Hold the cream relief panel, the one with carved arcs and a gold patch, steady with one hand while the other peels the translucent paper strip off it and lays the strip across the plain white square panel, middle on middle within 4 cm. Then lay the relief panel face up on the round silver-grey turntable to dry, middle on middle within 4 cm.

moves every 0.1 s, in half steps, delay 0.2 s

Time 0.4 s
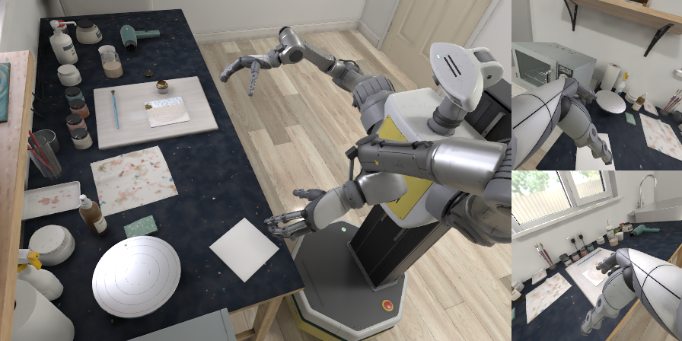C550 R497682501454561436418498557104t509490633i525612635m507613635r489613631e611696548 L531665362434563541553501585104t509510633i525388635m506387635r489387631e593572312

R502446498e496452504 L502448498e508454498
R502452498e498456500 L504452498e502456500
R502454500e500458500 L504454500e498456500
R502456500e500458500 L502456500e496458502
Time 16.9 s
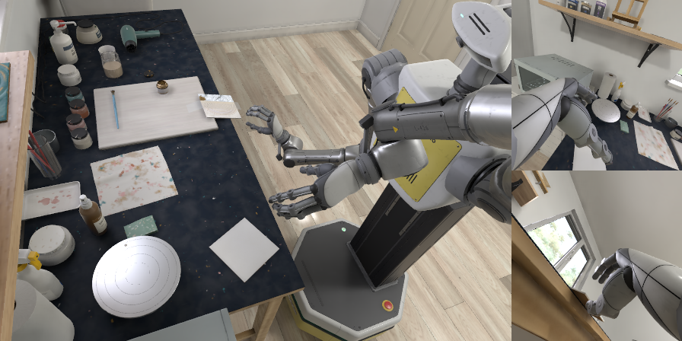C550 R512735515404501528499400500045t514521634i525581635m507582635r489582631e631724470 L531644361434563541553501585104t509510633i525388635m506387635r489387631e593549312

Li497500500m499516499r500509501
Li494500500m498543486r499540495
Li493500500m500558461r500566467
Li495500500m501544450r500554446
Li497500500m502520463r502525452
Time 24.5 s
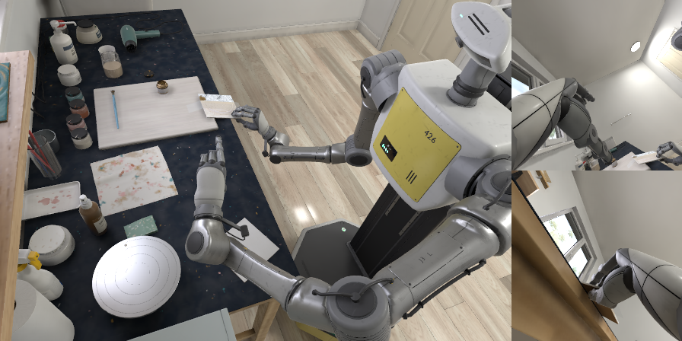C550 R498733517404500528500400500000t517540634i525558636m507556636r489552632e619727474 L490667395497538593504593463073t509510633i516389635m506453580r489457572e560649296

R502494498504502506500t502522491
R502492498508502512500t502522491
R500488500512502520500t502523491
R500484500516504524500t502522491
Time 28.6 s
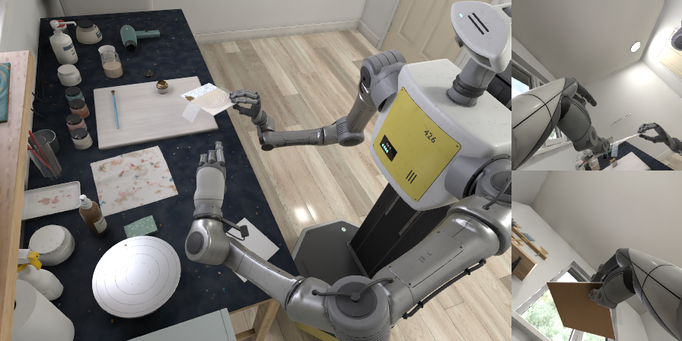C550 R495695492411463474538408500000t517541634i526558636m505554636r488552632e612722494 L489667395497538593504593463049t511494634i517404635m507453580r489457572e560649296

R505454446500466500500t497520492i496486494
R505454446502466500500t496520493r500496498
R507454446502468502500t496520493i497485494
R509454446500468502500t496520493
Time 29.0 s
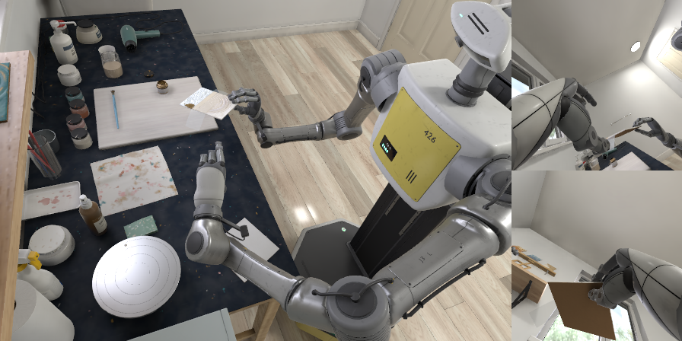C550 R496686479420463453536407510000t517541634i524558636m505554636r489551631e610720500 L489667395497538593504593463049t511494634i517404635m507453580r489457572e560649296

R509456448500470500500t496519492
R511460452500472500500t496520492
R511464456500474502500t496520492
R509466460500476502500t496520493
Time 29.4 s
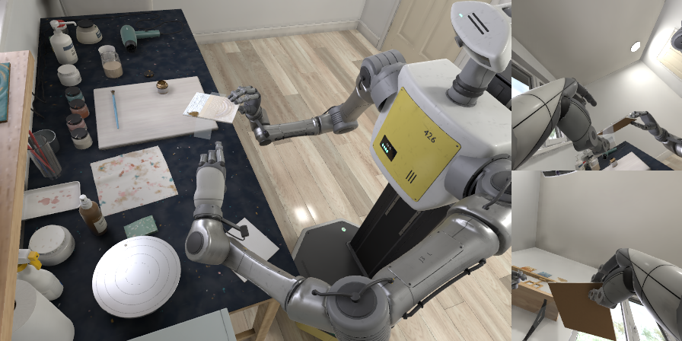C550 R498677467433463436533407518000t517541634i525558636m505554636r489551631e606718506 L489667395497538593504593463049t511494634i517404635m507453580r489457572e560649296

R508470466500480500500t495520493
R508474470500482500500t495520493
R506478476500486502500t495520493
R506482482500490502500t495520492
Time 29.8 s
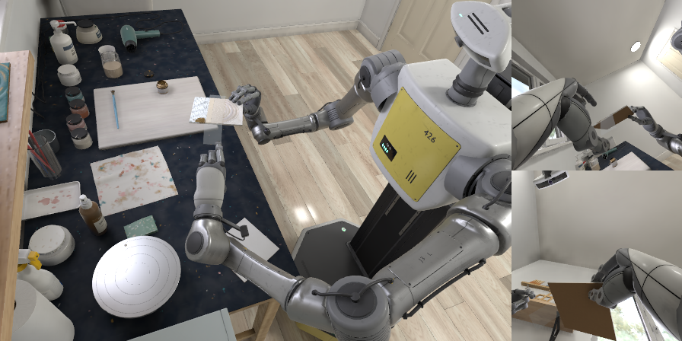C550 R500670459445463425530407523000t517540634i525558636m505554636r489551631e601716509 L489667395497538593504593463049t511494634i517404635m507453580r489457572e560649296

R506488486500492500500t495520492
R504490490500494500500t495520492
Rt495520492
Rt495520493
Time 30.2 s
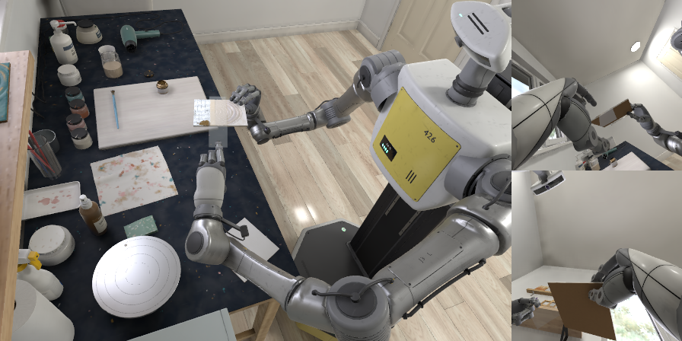C550 R501667455451463421528408526000t517540634i525558636m505554636r489551631e598715510 L489667395497538593504593463049t511494634i517404635m507453580r489457572e560649296

R504498498t494520493
Rt494520493
Rt494520492
Rt494520492
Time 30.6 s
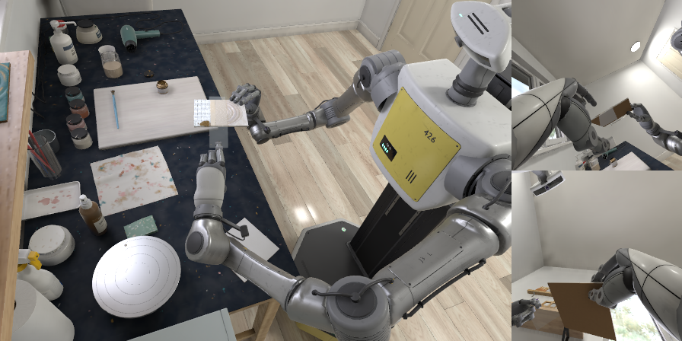C550 R501667455451463421528408526000t517540634i525558636m505554636r489551631e597715511 L489667395497538593504593463049t511494634i517404635m507453580r489457572e560649296

Rt494520492
Rt494520492
Rt494520493
Rt494520493
Rt493520493
Rt493520492
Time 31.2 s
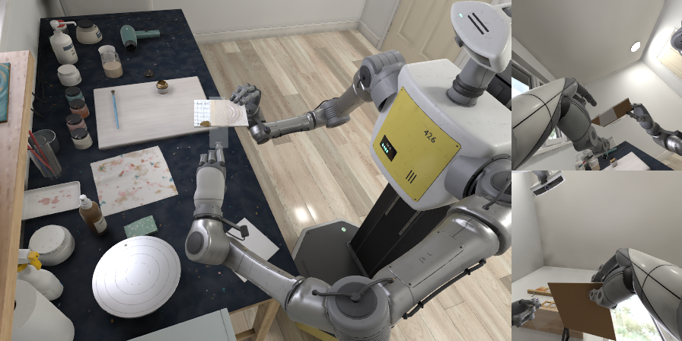C550 R501667455451463421528408526000t517540634i525558636m505554636r489551631e598715511 L489667395497538593504593463049t511494634i517404635m507453580r489457572e560649296

Rt493520492 Lt500499500i500503500
Rt493520492 L502498504t501496500i500506500
Rt493520492 L502498512
Rt493520492 L502498526502498500500t501496500i500506500
Rt493520493 L502498536t501496500i500505500
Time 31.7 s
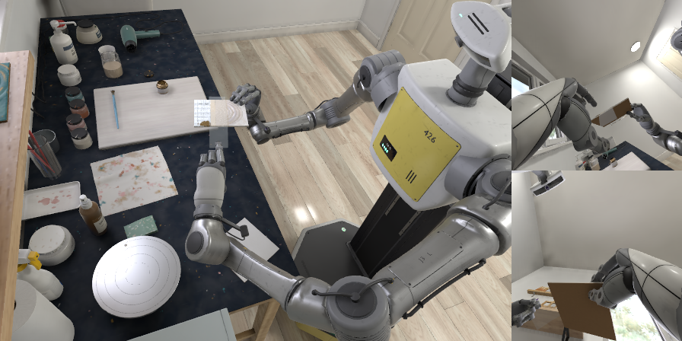C550 R501667455451463421528408526000t517540634i525558636m505554636r489551631e598715511 L489667395497538593504593463047t511493634i517407635m507453580r489457572e560649296

Rt493520493 L501498544i500505500
Rt493520492 L501496548t501497500i500505500
Rt493520492 L501496546t501497500i500505500
Rt493520492 L501496544i500505500
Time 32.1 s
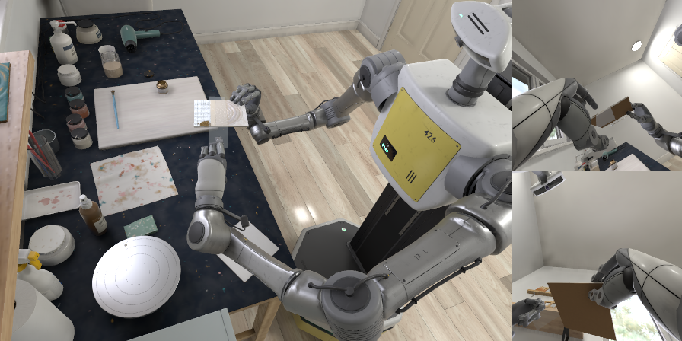C550 R501667455451463421528408526000t517540634i525558636m505554635r489551631e598715511 L489667403497537593505593463038t512488634i517414635m507453580r489457572e558651300

Rt493520492i497485493 L502496534t500498500i499504500
Rt493520493m501493496 L502494524t501497500i500504500
Rt493520493 L502492512500498500500i500504500
Rt493520492 L504492504t501496500i500505500
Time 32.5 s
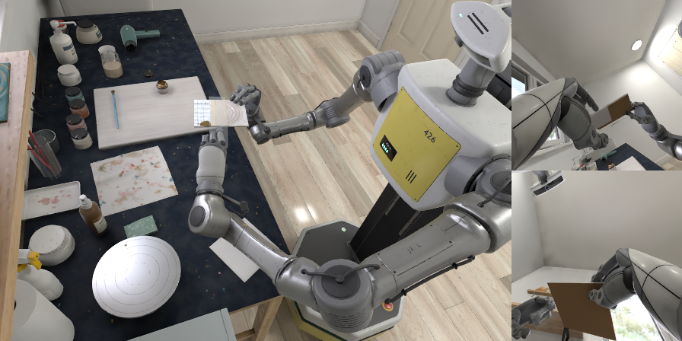C550 R501667455451463421528408526000t517540634i525557636m505554635r489551631e598715511 L489667412497537593505593463032t513485634i516420635m507453580r489457572e555652306

Rt494521492i497486494m499495497 L504492498t501496500i500504500
Rt494521492 L504490498500500500500t501496500i500505500
Rt494520492 L502490500t501496500i500505500
Rt494520493m499494497 L502490500t501496500i500505500
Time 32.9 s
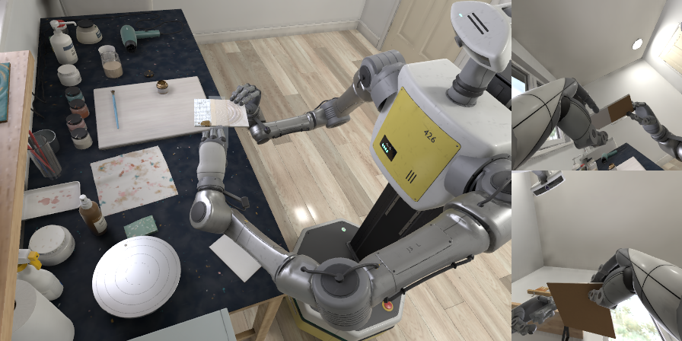C550 R501667455451463421528408526000t517540634i525557635m507554636r489551631e598715511 L488666414496537593505593463026t513481634i516425635m507453580r489457572e555652306

Rt494520493 L504490500t501496500i500505500
Rt494520492m500493496 L504490498t500496500i500505500
Rt494520492 L504490498t500496500i500505500e494486502
Rt494520492 L502490498t500496500i500505500e496488502
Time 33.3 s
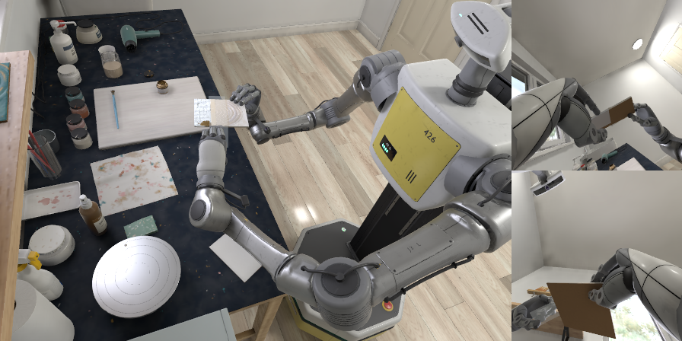C550 R501667455451463421528408526000t517540634i525557636m506554636r489552631e598715511 L488664414496537593505593463018t514476634i517431635m507453580r489457572e555651306

Rt494520493m499494497 L502492498t501496500i501505500
Rt494520493 L504492498t501496500i501505500
Rt494520493 L504492498t501496500i501505500
Rt494520493 L502492498t500496500i500505500
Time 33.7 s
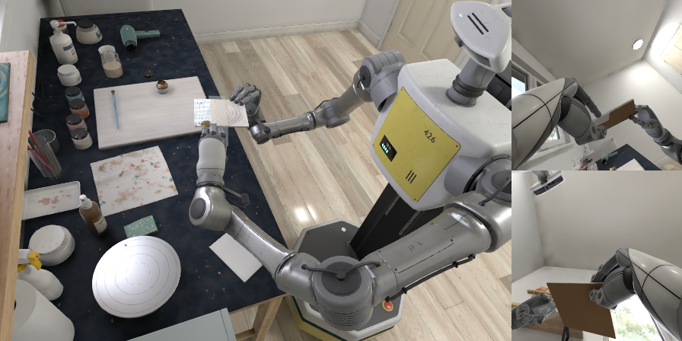C550 R501667455451463421528408526000t517540634i525557636m507554636r489552631e598715511 L488662414496537593505593463010t515471634i517437636m507453580r489457572e555650306

Rt494520493 L502494500t500496501i500505500
Rt494520492 L504494500t500496501
Rt494520492 Lt501495500
Rt494520492r500495498 Lt501493500i500502500
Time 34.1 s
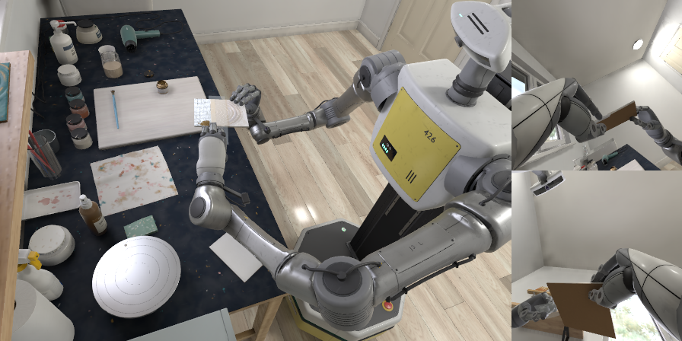C550 R501667455451463421528408526000t517540634i525557636m507554636r489552631e598715511 L488661414496537593505593463003t516467634i518443636m507453580r489457572e555649305

Rt494520493 Lt501494500i500503499
Rt494520493 Lt501494500
Rt494520493 Lt501493499
Rt494520492r501495497 Lt501492499
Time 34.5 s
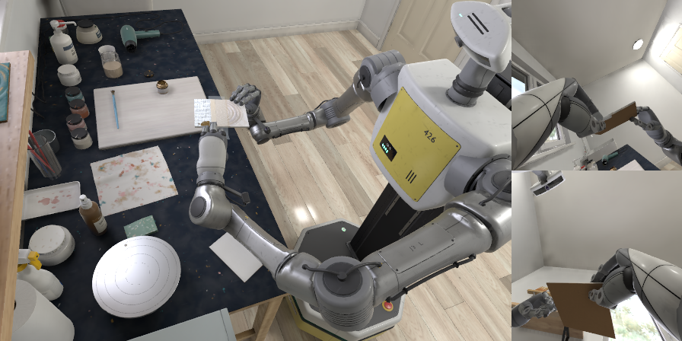C550 R501667455451463421528408526000t517540634i525557636m507554636r488552632e598715511 L489661414496537593505593463000t517461635i518446635m507453580r489457572e555649305

Rt494520492 Lt501495499i500502500
Rt494520492 Lt501490497i501508498m500500499r500500499
Rt494520493 Lt502483494i503515494m500500496r500500497
Rt494520493r500496498 Lt503479492i504520492r500500497
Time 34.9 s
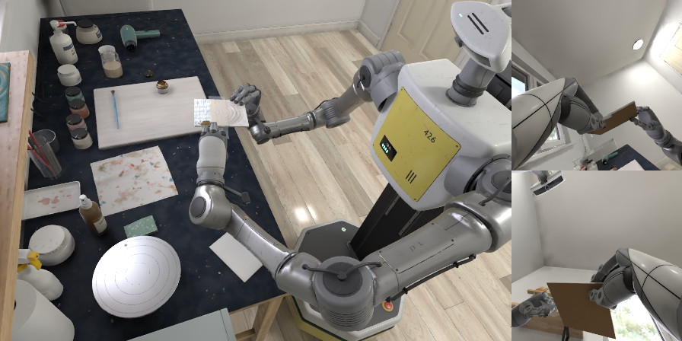C550 R501667455451463421528408526000t517540634i525557636m507554636r489551631e598715511 L489661414496537593505593463000t517459636i518444636m507453580r489457572e555649305

Rt494520493 Lt502479492m500500497r500500497
Rt494520492 Lt502480493m500500497r500500497
Rt494520492 Lt503478492m500500497r500500497
Rt494520492 Lt503478492i504519492m500500497r500500497
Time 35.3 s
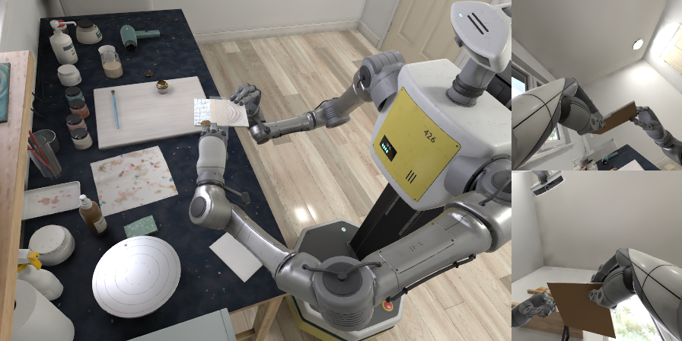C550 R501667455451463421528408526000t517540634i525557636m507554636r489552631e598715511 L489661414496537593505593463000t517459635i518445635m507453576r489457568e555649305

Rt494520493 Lt503477492m500500497r500499497
Rt494520493 Lt503477492m500500497r500499497
Rt494520493 Lt503477492m500500497r500499497
Rt494520492 Lt503478492m500499497
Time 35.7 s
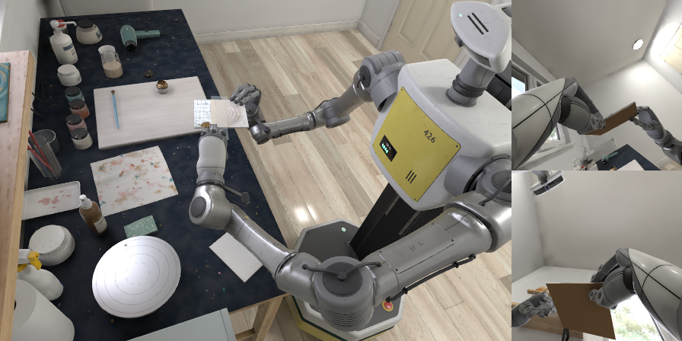C550 R501667455451463421528408526000t517540634i525557636m507554636r489552631e598715511 L489661414496537593505593463000t517458635i518446635m507453572r489456564e555649305

R502498498t494520492 Lt503479492r500499498
Rt494520492r500495497 Lt503479492i504521491
Rt494520493 Lt503479492m500499499r500498499
Rt494520493 Lt503479492
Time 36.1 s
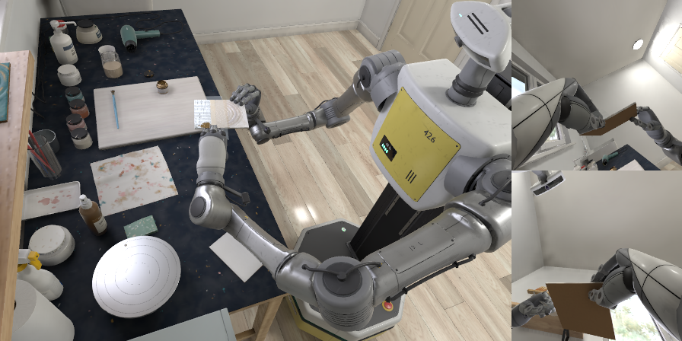C550 R501667455451463421528408526000t517540634i525557636m507554636r489552631e598715511 L488661414496537593505593463000t517458635i518445636m507452568r489455561e555649305

Rt494520493r500496498 Lt503479492
Rt494520492 Lt503479492
Rt494520492 Lt503479492
Rt494520492 L502498498t503479492
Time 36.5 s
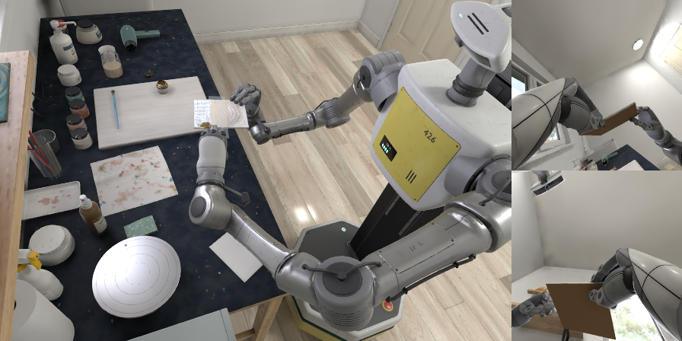C550 R501667454451463421528408526000t517540634i525557636m507554636r489552631e598715511 L489661414496537593505593463000t517457635i518444636m507451568r489453560e555649305

Rt494520493 Lt503479492
Rt494520493 Lt503479492
Rt494520493 Lt503479492
Rt494520492 Lt503479492
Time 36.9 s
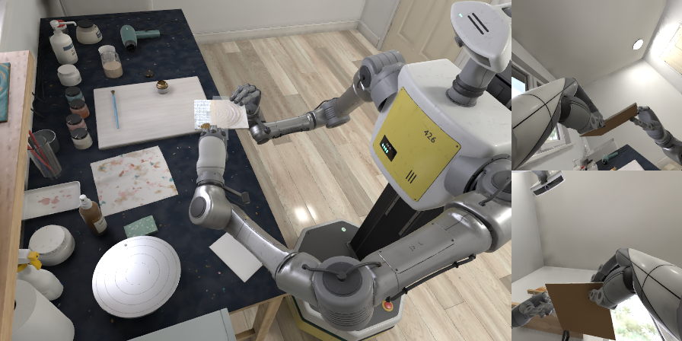C550 R501667454451463421528408526000t517540634i525557636m507554636r489552631e598715511 L488661414496537593505593463000t517457635i518444636m507451568r489453560e555649305

Rt494520492m499493496 Lt503479492
Rt494520492r500495497 Lt503479492
Rt494520493 Lt503479492
Rt494520493 Lt503479492
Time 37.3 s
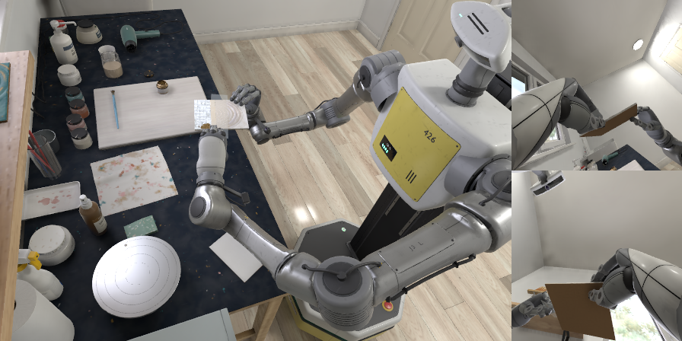C550 R501667454451463421528408526000t517540634i525557636m507554636r489552631e598715511 L488661414496537593505593463000t517457635i518444636m507451568r489453560e555649305

Rt494520493r500496498 Lt503479492
Rt494520492 Lt503479492
Rt494520492 Lt503479492
Rt494520492 Lt503479492
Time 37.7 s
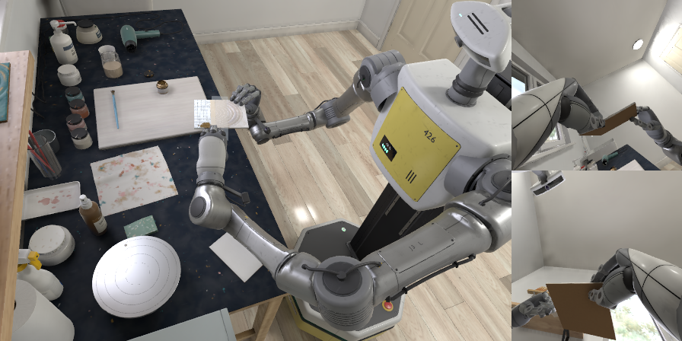C550 R501667454451463421528408526000t517540634i525557636m507554636r489552631e598715511 L488661414496537593505593463000t517457635i518444636m507451568r489453560e555649305

Rt494520493 Lt503479492
Rt494520493 Lt503479492
Rt494520493 Lt503479492
Rt494520492 Lt503479492
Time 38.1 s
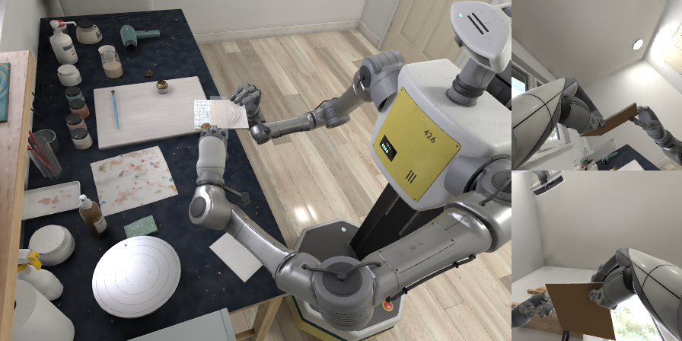C550 R501667454451463421528408526000t517540634i525557636m507554636r489552631e598715511 L488661414496537593505593463000t517457635i518444636m507451568r489453560e555649305

Rt494520492 Lt503479492
Rt494520492 Lt503479492
Rt494520493 Lt503479492
Rt494520493 Lt503479492
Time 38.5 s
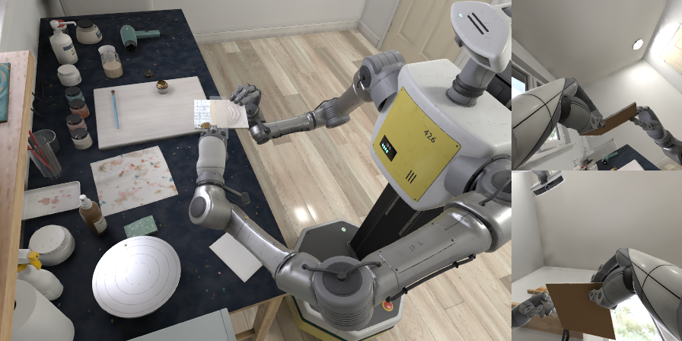C550 R501667454451463421528408526000t517540634i525557636m507554636r489552631e598715511 L488661414496537593505593463000t517457635i518444636m507451568r489453560e555649305

Rt494520493 L504494498t503479492
Rt494520492 L504490496498498500500t503479492
Rt494520492 L504482494498496498500t503479492
Rt494520492 L506474492496496498500t503479492
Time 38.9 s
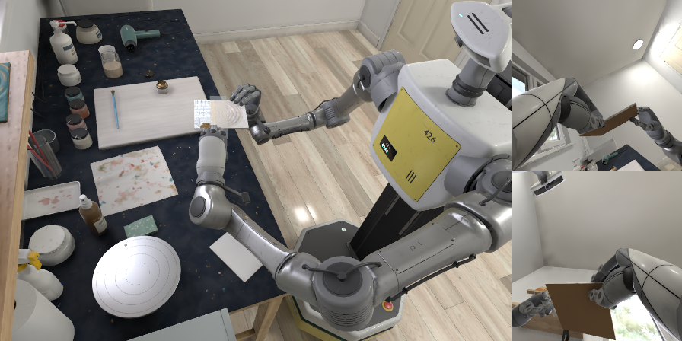C550 R501667454451463421528408526000t517540634i525557636m507554636r489552631e598715511 L488661414496537593505593463000t517457635i518444636m507451568r489453560e555649305

Rt494520493 L506464490494494498500t503479492
Rt494520493 L506454488492490496500t503479492
Rt494520493 L508450484492488494500t503479492
Rt494520493 L508446478492488496500t503479492
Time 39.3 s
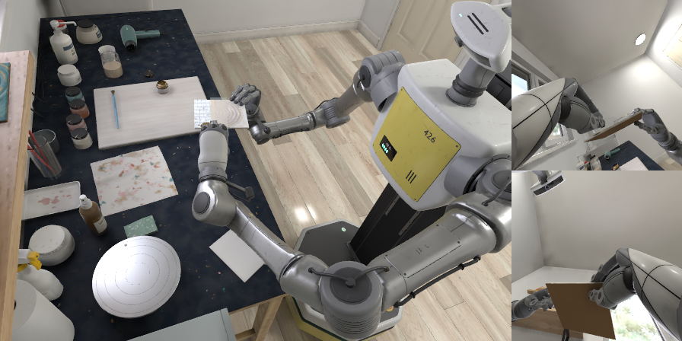C550 R501667454451463421528408526000t517540634i525557636m507554636r489552631e598715511 L489655412493541591509591460000t517457635i518444636m507451568r489453560e556645301

Rt494520492 L508450470490486496500t503479492
Rt494520492i496485493 L510458462488484494500t503479492
Rt494520492 L513464450486482492500t503479492
Rt494520493i497485493 L513470438484480492500t502479492
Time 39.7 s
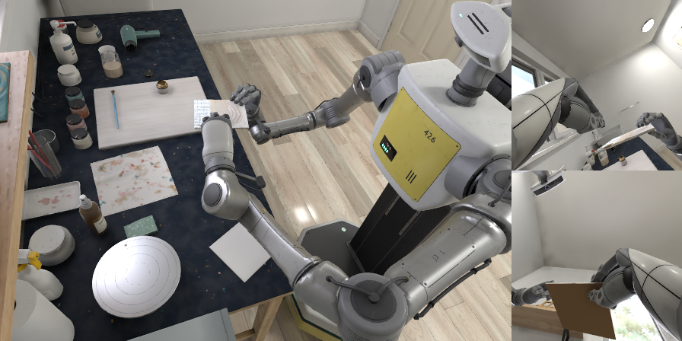C550 R501667454451463421528408526000t517540634i525557636m507554636r489552631e598715511 L489645407486548587517587455000t517457635i518444636m507451568r489453560e560638293

Rt494520493 L515476428482478490500t503479492
Rt494520493 L515482426482476490500t503479492
Rt494520492 L513492430482476490500t503479492
Rt494520492 L513506442482478490500t503479492
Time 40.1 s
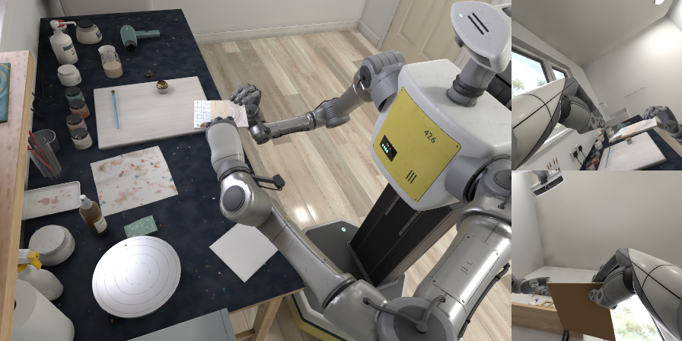C550 R501667454451463421528408526000t517540634i523557635m507554635r489551631e597715511 L491640393476559577531580448000t517457635i518444636m507451568r489453560e569629281

Rt494520492 L511524458482478490500t503479492
Rt494520493 L508544474484480492500t503479492
Rt494520493 L506564490484482492500t503479492
Rt494520493 L506582504484482492500t503479492
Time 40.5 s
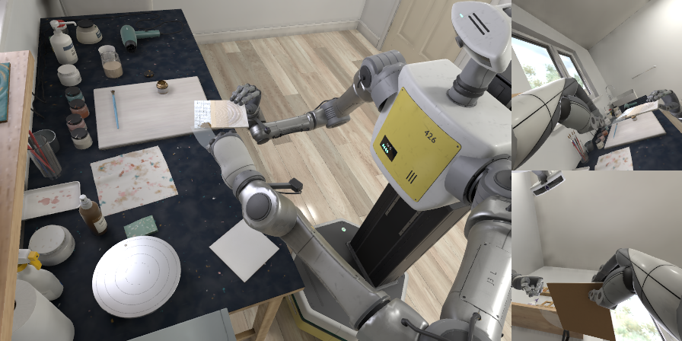C550 R501667454451463421528408526000t517540634i523557635m507554635r489551631e597715511 L493643381469570564545570445000t517457635i518444636m507451568r489453560e579625272

Rt494520493 L506590512486482494500t503479492
Rt494520493 L504592514488482494500t503479492
Rt494520492 L504582514488484494500t503479492
Rt494520492 L504568512490488496500t502479492
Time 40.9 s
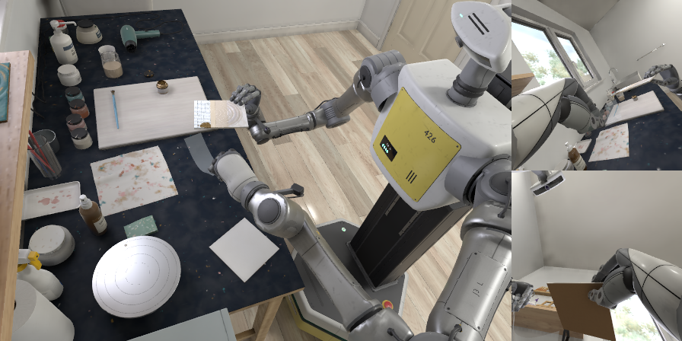C550 R501667454451463421528408526000t517540634i523557635m507554635r489551631e597715511 L493662381465579551557561445000t517457635i518444636m507451568r489453560e580639272

Rt494520492r500497499 L504550508492490496500t503479492
Rt494520493 L504534504t503479492
Rt494520493 L504516502498496500500t503479492
Rt494520493r501496498 L502506500498498500500t503479492
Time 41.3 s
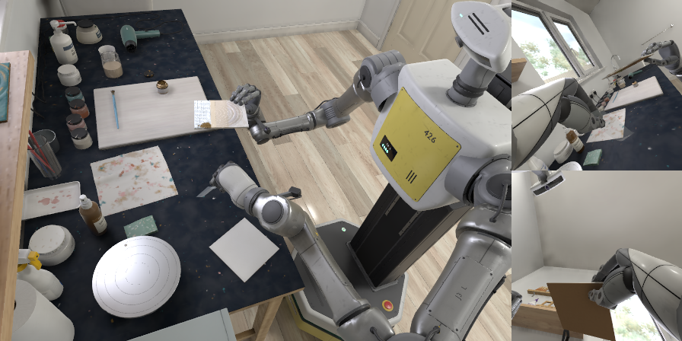C550 R501667454451463421528408526000t517540634i523557635m507554635r488551631e597715511 L494676383464583543564555446000t517457635i518444636m507451568r489453560e579654276

Rt494520492 L502500500t503479492
Rt494520492 Lt503479492
Rt494520492r500497498 Lt503479492
Rt494520493 Lt503479492
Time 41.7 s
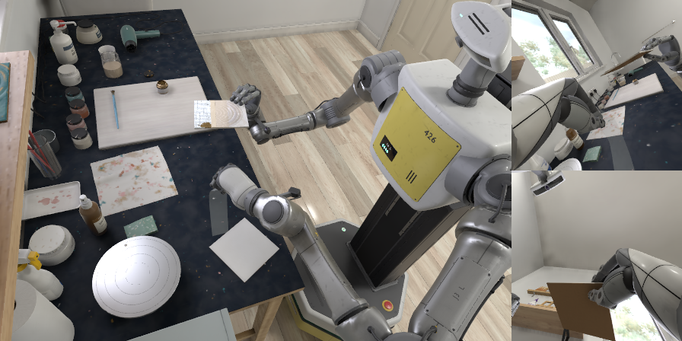C550 R501667454451463421528408526000t517540634i523557635m507554635r489551631e597715511 L493678383464584541564555446000t517457635i518444636m507451568r489453560e579656277

Rt494520493m499493496 Lt503479492
Rt494520493 Lt503479492
Rt493520492r500498499 Lt503478492
Rt493520492m500492496 Lt503478492
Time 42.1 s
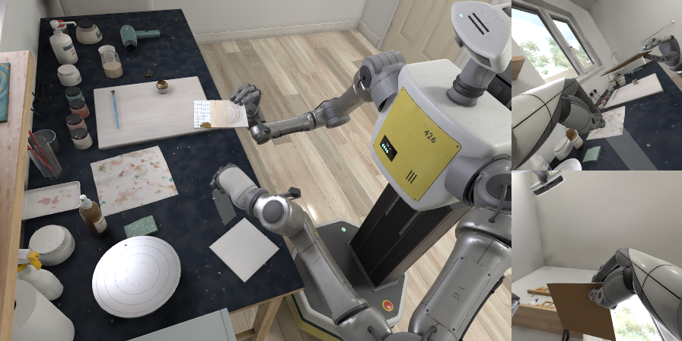C550 R501667454451463421528408526000t517540634i523557635m506554635r489551631e597715511 L493678383464584541564555446000t517457635i518444636m507451568r489453560e579656277

Rt493520492i498486494 Lt503479492
Rt493520493 Lt503478492
Rt493520493m499493496 Lt503478492
Rt493520493 Lt503478492
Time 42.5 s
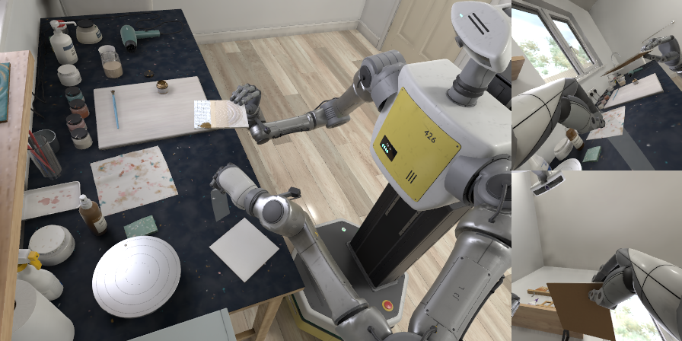C550 R501667454451463421528408526000t517540634i523557635m507554636r489552631e597715511 L493678383464584541564555446000t517458635i518444636m507451568r489453560e579656277

Rt493520492 Lt503479492
Rt493520492m500492495 Lt503479492
Rt493520492 Lt503479492
Rt493520492 Lt503478492
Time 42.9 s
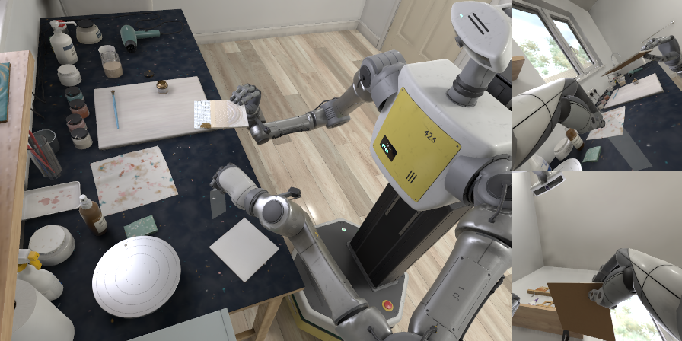C550 R501667454451463421528408526000t517540634i523558636m506554636r489552631e597715511 L493678383464584541564555446000t517457635i518444636m507451568r489453560e579656277

Rt493520493 Lt503478492
Rt493520493m500493496 Lt503479492
Rt493520493 Lt503479492
Rt493520492 Lt503479492
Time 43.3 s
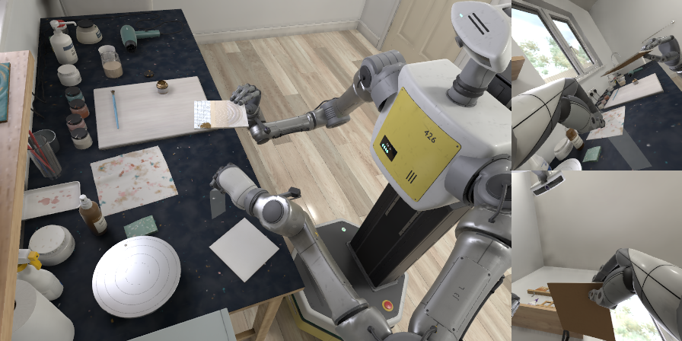C550 R501667454451463421528408526000t517540634i523557636m506554635r489552631e597715511 L493678383464584541564555446000t517457635i518444636m507451568r489453560e579656277

Rt493520492 Lt503478492
Rt493520492 Lt503479492
Rt493520492 Lt503479492
Rt493520492 Lt503479492
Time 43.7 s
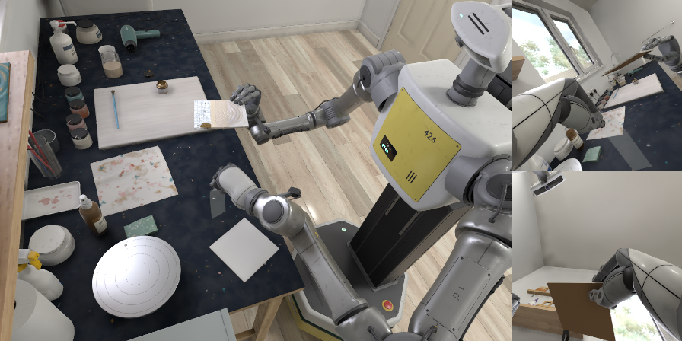C550 R501667454451463421528408526000t517540634i523557636m508554635r489552631e597715511 L493678383464584541564555446000t517457635i518444636m507451568r489453560e579656277

Rt493520492 Lt503479492
Rt493520492 L504500498t503479492
Rt493520492 L508504496t503479492
Rt493520492i499486494 L516510490t503479492
Rt493520493 L526520482t503479492
Rt493520492 L532528474t503479492
